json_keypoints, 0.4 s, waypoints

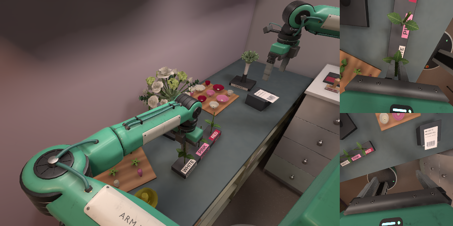R 450 -363 335, 0 0 -100, 0 -100 0, 110. L 498 52 129, -1 -1 -100, -97 -24 1, 10. Base. Camera 177 345 687, 62 -43 -65, -59 -80 -3
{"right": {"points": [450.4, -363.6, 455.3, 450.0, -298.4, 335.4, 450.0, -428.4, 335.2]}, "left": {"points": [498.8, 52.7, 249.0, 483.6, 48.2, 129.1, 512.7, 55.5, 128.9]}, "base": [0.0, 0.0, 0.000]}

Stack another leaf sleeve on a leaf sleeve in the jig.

{"right": {"points": [450.1, -363.3, 455.4, 449.9, -298.2, 335.5, 449.9, -428.2, 335.4]}, "left": {"points": [498.2, 52.5, 245.3, 475.5, 46.0, 125.3, 521.1, 57.4, 125.3]}, "base": [0.0, -0.1, 0.000]}
